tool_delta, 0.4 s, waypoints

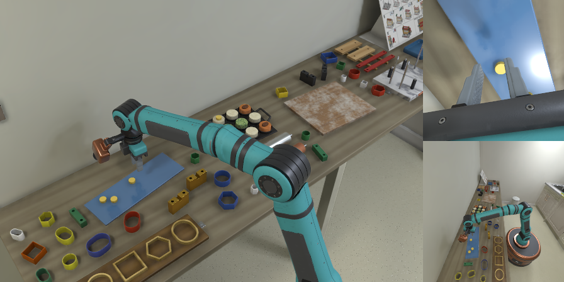R -259 1107 1102, 0 100 1, 55 0 -84, 31. Camera 1181, 0 67 74, 100 0 0

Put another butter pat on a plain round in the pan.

R468508529500499500500
